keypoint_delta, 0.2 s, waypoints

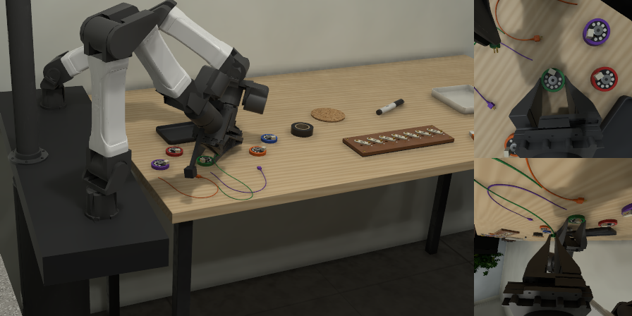R -3 793 1699, 33 63 70, -90 0 43, 9. L -31 850 1784, -21 88 -43, -90 0 44, 43. Camera 865, 2 43 90, 100 -5 0

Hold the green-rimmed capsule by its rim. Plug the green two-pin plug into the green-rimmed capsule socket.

R459516519520501482533501484 L500500500504500498496500502
